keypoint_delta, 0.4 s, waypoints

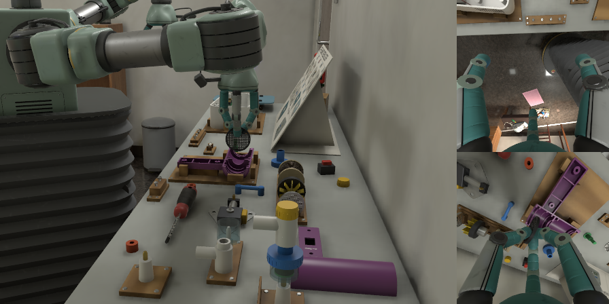R 24 270 1004, 0 100 -3, 11 3 99, 1, tips 0 -11 146, 6 4 146, -6 4 145. L -194 152 1406, 0 100 0, 37 0 -93, 142, tips 0 82 147, 71 -41 147, -71 -41 147. Base. Camera 396, 0 31 95, 100 -1 0

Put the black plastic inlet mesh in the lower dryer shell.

R497542500498500496499500505t500516491i487486489m512488490 L501500500 B500500500
